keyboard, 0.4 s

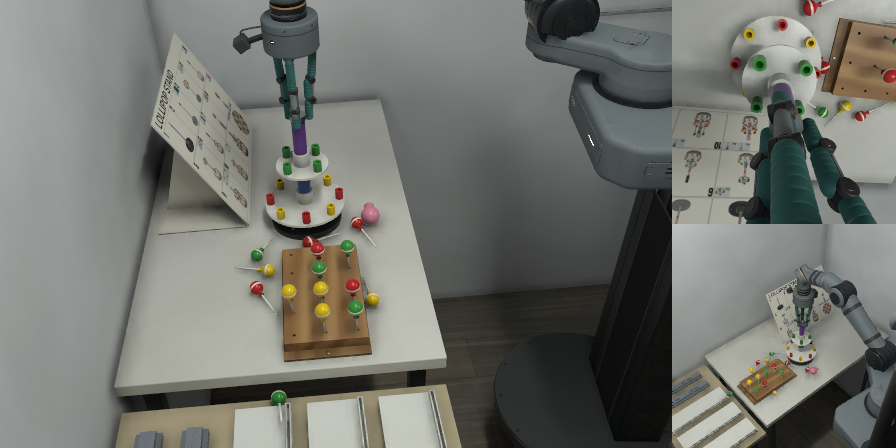R -102 656 1139, 0 100 1, 82 0 -58, 30. Base. Camera 906, -3 63 78, 100 4 0

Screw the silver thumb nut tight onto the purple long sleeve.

> e13 x7
